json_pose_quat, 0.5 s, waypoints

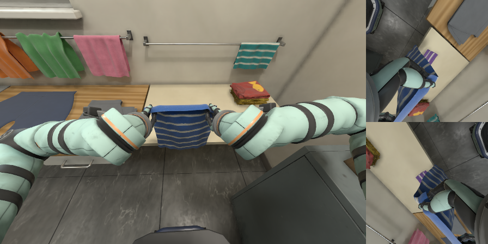R 496 -112 1006, 99 14 -3, -3 0 -100, 0, tips 14 33 105, 18 42 105, 3 37 105. L 498 82 1007, 99 -15 -2, 2 0 100, 0, tips 13 -33 106, 17 -42 105, 1 -41 106. Base. Head -3 34. Camera 204 -5 1271, 67 -4 -74, -5 -100 1
{"right": {"position": [0.496, -0.112, 1.006], "rotation": [0.527, -0.539, 0.471, -0.458], "gripper": 0.000, "thumb": [0.014, 0.033, 0.105], "index": [0.018, 0.042, 0.105], "middle": [0.003, 0.037, 0.105]}, "left": {"position": [0.498, 0.082, 1.007], "rotation": [0.530, 0.540, 0.467, 0.457], "gripper": 0.000, "thumb": [0.013, -0.033, 0.106], "index": [0.017, -0.042, 0.105], "middle": [0.001, -0.041, 0.106]}, "base": [0.000, 0.000, 0.000], "head": [-0.050, 0.601]}

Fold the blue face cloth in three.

{"right": {"position": [0.510, -0.112, 0.968], "rotation": [0.497, -0.566, 0.494, -0.434], "gripper": 0.001, "thumb": [0.015, 0.055, 0.096], "index": [0.016, 0.027, 0.098], "middle": [0.004, 0.031, 0.102]}, "left": {"position": [0.511, 0.082, 0.968], "rotation": [0.502, 0.566, 0.490, 0.433], "thumb": [0.015, -0.058, 0.096], "index": [0.016, -0.028, 0.099], "middle": [0.004, -0.032, 0.101]}}
